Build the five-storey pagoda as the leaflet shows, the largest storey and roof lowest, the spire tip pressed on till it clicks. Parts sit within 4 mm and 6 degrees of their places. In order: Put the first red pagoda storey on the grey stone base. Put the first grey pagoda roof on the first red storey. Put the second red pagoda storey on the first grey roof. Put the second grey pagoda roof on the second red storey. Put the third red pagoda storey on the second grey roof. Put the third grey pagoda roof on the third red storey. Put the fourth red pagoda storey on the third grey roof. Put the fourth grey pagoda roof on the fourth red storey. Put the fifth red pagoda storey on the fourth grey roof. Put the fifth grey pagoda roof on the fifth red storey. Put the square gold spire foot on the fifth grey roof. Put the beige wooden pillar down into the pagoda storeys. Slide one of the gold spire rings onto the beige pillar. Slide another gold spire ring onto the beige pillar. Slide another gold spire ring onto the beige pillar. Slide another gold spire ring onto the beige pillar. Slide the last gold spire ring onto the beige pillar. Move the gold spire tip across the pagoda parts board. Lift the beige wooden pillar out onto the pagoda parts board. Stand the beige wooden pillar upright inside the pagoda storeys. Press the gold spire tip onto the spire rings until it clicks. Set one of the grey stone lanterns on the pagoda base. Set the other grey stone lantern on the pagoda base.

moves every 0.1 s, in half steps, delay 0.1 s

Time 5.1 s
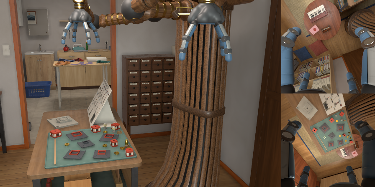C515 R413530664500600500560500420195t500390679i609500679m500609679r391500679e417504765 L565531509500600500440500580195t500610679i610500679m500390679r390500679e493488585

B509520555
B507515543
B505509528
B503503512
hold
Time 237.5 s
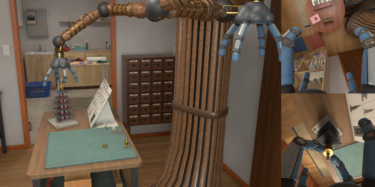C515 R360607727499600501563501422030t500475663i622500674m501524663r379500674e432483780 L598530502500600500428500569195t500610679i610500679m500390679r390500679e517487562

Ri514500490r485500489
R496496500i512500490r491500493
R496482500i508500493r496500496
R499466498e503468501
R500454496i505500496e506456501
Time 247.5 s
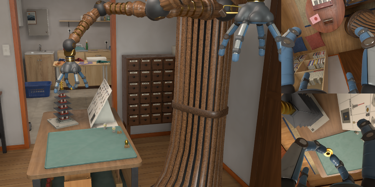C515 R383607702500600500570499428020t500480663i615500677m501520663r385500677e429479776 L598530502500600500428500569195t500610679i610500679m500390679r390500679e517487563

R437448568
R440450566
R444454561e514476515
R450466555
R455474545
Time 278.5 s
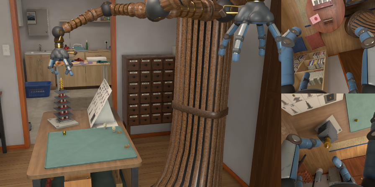C515 R361591727500600500428500431049t500460671i645500659m500529663r354500658e436482785 L598530502500600500428500569195t500610679i610500679m500390679r390500679e517487562

Rt500510494m500495500
R497504499500500500500t500507497m500495500
Rt500505499
Rt500504500
R496506500t500504500
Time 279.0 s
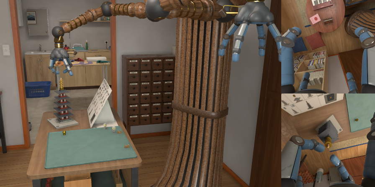C515 R361591728500600500427500431028t500473663i645500659m500521663r354500658e436482786 L598530502500600500428500569195t500610679i610500679m500390679r390500679e517487562

R496518500t500506500
R496530500t500501499m500498499
R496536500t500503497i499500501m500493496r504500503
R498534501t500501500i501500499m500498499r500499500
R498530501t500504498i499500501m500496497r503500502
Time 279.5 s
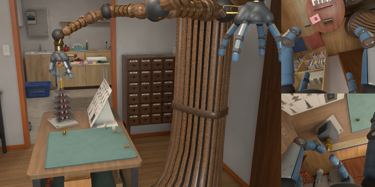C515 R360597728500600500428500431018t500479661i645500659m500517661r356500659e436485785 L598530502500600500428500569195t500610679i610500679m500390679r390500679e517487562

R497522502t500506498i495500504m500494496r507500506e499504498
R496518500t500500501i502500498m500504502r498500498e499500498
R497516499e499502498
R497510499m500506504
Rt500499501
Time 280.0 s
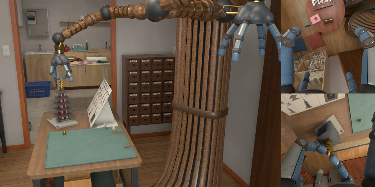C515 R361601728500600500427500431018t500481662i645500658m500519662r355500658e435488784 L598530502500600500428500569195t500610679i610500679m500390679r390500679e517488562

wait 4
R496504500
R494504499
hold
hold
Rm500499500
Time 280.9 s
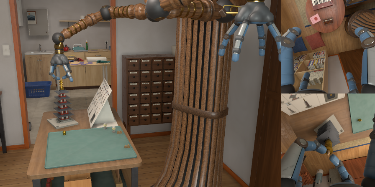C515 R360601728500600500427500431020t500480663i646500657m500520663r354500657e435488784 L598530502500600500428500569195t500610679i610500679m500390679r390500679e517488562

Rt500505500m500495500
hold
Rt500505500m500495500
Rt500505500m500495500
Rt500505500m500495500
Rt500505500m500495500
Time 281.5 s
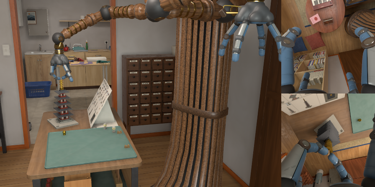C515 R360601728500600500427500431006t500487663i646500657m500513663r354500657e435488784 L598530502500600500428500569195t500610679i610500679m500390679r390500679e517488562

Rt500501499i499500500m500497498r500500501
Rt500503496i495500504m500493493r504500503
Rt500506494i492500506m500488490r507500506
Rt500507494i492500506m500489491r508500506
Rt500507495i492500506r508500506
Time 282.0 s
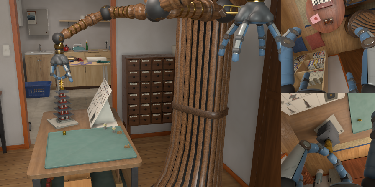C515 R360601728500600500428500431002t500489662i639500663m500511662r360500662e435488784 L598530502500600500428500569195t500610679i610500679m500390679r390500679e517488562

Ri492500505r508500506
R497498499i492500505r508500505
R497490499i492500505r508500505
R496482500i493500504r508500505
R497476502i494500504r508500505
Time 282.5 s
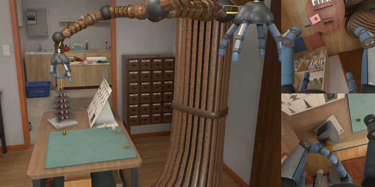C515 R360599728500600500428500431002t500489662i627500671m500511662r372500670e435487785 L598530502500600500428500569195t500610679i610500679m500390679r390500679e517488562

R496474500i494500504r508500504
R497476499i494500503r508500504
R497482499i493500504r507500504e504478502
R496486500
R496492500
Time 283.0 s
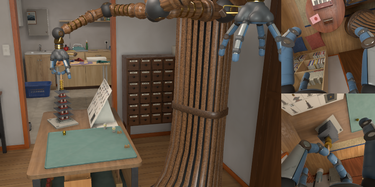C515 R360592728500600500427500431002t500489662i619500676m500511662r383500676e436483785 L598530502500600500428500569195t500610679i610500679m500390679r390500679e517488562

hold
hold
R497502499
R497496499
R496486500
R494474499
